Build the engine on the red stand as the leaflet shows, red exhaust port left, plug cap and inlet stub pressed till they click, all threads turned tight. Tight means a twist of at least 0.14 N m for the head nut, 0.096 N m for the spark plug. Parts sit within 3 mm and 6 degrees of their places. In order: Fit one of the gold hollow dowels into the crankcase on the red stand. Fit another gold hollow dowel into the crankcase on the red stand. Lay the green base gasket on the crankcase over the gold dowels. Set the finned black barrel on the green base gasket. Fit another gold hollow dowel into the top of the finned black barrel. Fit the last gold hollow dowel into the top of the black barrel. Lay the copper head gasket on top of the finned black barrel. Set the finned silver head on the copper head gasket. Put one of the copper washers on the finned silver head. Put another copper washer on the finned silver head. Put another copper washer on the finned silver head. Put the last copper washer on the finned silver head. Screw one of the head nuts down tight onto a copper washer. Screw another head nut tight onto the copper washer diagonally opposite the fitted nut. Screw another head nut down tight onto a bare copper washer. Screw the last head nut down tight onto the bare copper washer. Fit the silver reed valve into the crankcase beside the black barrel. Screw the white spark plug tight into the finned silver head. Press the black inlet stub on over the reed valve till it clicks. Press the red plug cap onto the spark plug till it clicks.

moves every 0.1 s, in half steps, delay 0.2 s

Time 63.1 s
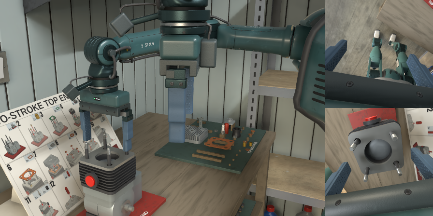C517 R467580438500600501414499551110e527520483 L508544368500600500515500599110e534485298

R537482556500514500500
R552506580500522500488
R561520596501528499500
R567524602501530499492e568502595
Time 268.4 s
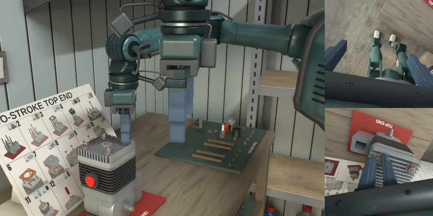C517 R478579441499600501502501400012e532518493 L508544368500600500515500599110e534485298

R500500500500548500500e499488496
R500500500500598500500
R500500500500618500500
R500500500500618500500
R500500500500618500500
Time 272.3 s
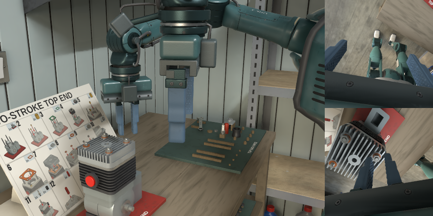C517 R480573443500600500595500532021e535504492 L508544368500600500515500599110e534485298

R558482605500462500500
R560490606500462500500
R560500606501462499500
R558508608501460499500
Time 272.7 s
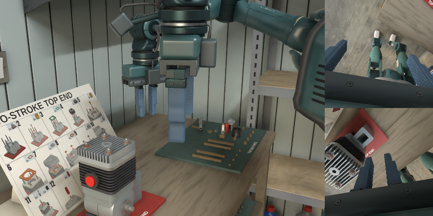C517 R491568463500600500584500555021e549502510 L508544368500600500515500599110e534486298

R557516606500460500500
R557524606500462500500e589530550
R555532605500462500500e585534540
R553538602500460500500e584536533
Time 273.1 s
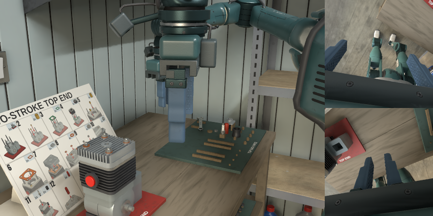C517 R504570486500600500565500576021e567507525 L508544368500600500515500599110e534486298

R553542602501460499500
R551542603503462500500
R553544602501462499500
R553544602500460500500
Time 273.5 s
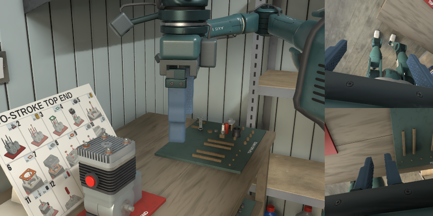C517 R516578508501600500540500591021e586515533 L508544368500600500515500599110e534485298

R553544602501460501500
R553544602501460501500
R553542602501460499500
R551542603501460499503
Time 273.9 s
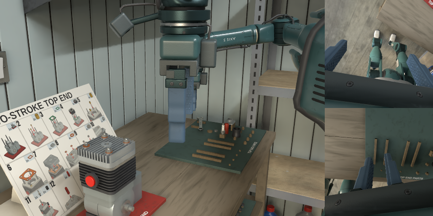C517 R527587530501600500513500599021e601523535 L508544368500600500515500599110e534485298

R551544603501460501500
R553544602501460501500
R553544602501462499500
R551544600501462499500
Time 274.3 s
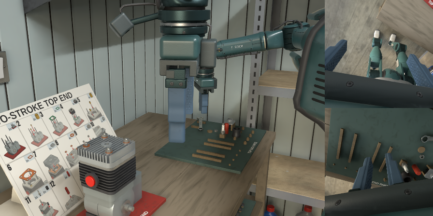C517 R537595549501600500488500599024e610527534 L508544368500600500515500599110e534485298

R550542599503462500500
R547542590503464500500
R535546569501472499500
R523550547500482500500
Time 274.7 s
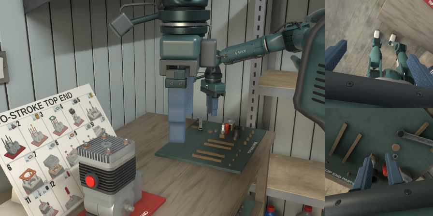C517 R549605570501600500461500592024e610527534 L508544368500600500515500599110e534485298

R511546523
R505536509
R500520500
hold
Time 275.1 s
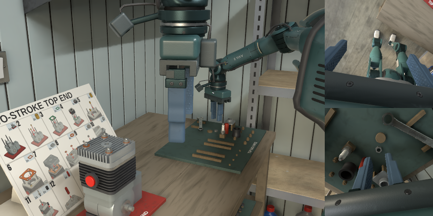C517 R556616584501600501446500584024e602528535 L508544368500600500515500599110e534485298

hold
hold
R500514500
R501530499e489514497
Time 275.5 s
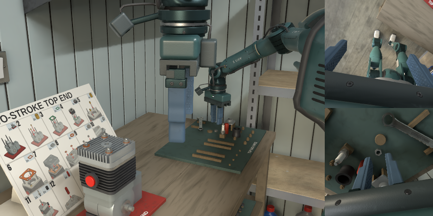C517 R556618584501600501445500584024e600528535 L508544368500600500515500599110e534485298

R501534499500502500500
R500530500
R500524500
R501520499
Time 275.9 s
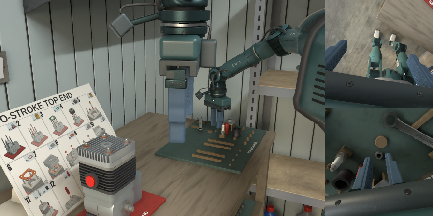C517 R556623584501600501446500584024e598530535 L508544368500600500515500599110e534486298

R500512500
hold
hold
R500498500500500500476
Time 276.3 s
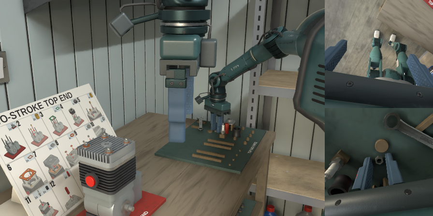C517 R556627584501600501446500584024e596532534 L508544368500600500515500599110e534486298

hold
R500500500
hold
hold
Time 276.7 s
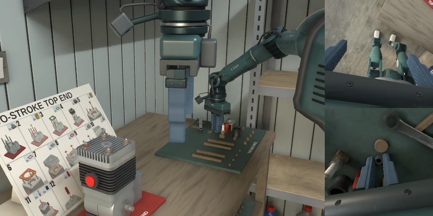C517 R556627584501600501446500584016e596532534 L508544368500600500515500599110e534486298

hold
R500482500
R497464497500498500500
R485458481500490500500
R467462462500480500500
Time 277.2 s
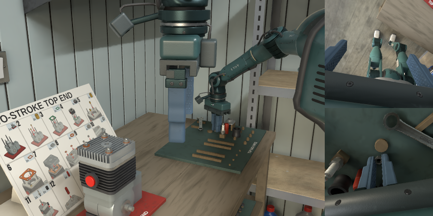C517 R556626584501600501446500584012e597531534 L508544368500600500515500599110e534486298

R450462442500468500500
R440458428500460500500
R431454416500452500500
R427450409500450500500
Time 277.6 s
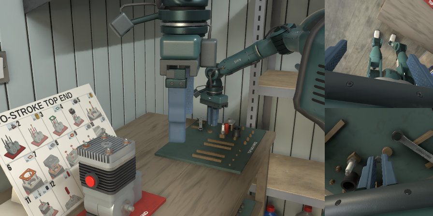C517 R552618578501600501438500578012e602528535 L508544368500600500515500599110e534486298

R424448406500448500500
R424450409500448500500
R424450409499450499500
R426450408497450500500
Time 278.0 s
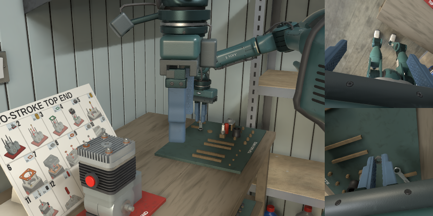C517 R535607558500600502412499548012e602527535 L508544368500600500515500599110e534486298

R426450408499448501500e444482496 Le500500500
R426450408500448500500e434476491
R424450409500450500500
R426452408499450499500
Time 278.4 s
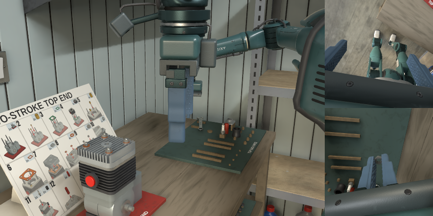C517 R519596539500600502401500512012e592524534 L508544368500600500515500599110e534486298

R424450409500448500500
R426450410500448500500
R426452408500450500500
R427454406500450500500
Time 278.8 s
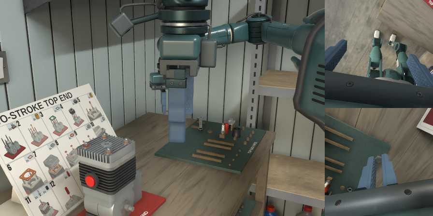C517 R504587522500600502402500479012e576520531 L508544368500600500515500599110e534486298

R429458402499448501500e421476451
R432464399499448501500e422476444
R435470394500450500500
R438476391501450501500
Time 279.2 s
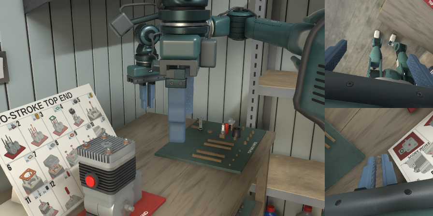C517 R487575499499600501420500440012e558515522 L508544368499600500515500599110e534485298

R440484388501448501500
R445490387499448501500
R449494383499450501500
R452498383499450501500
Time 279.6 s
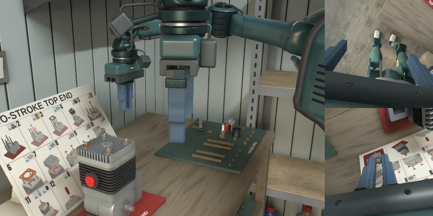C517 R473570476499600502448501415012e542513507 L508544368500600500515500599110e534485298

R453500384501450501500
R456502390501454501500
R464506404500460503500
R471512426499468501500
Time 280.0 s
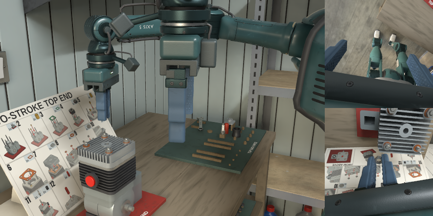C517 R463569451499600501483500401012e529514486 L508544368499600500515500599110e534485298

R483522459499482501500
R492528483
R497520497
hold
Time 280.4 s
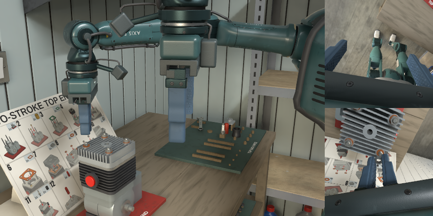C517 R456572435499600500506500400012e524517469 L508544368500600500515500599110e534485298

hold
hold
R501504501
R501508501501500499500
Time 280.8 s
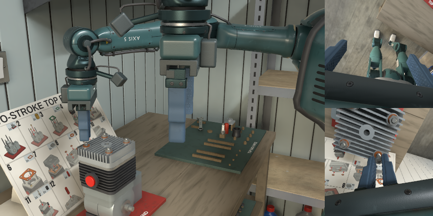C517 R456574435498600500506500400012e524519469 L508544368500600500515500599110e534485298

R500510500
R499506499
R500504500
R500504500
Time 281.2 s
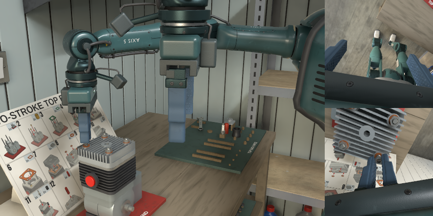C517 R456576435499600501506501400012e524519469 L508544368500600500515500599110e534486298

R500506500
hold
R500502500
R500502500
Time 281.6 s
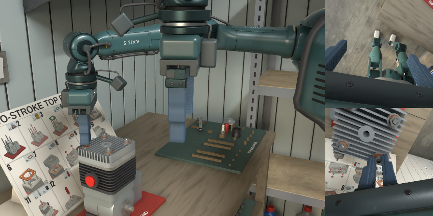C517 R456577435499600500506501400012e524520468 L508544368500600500515500599110e534486298

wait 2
R500502500500548500500
R500502500499594499500
R500502500499614499500
R501502501500616500500e501488499
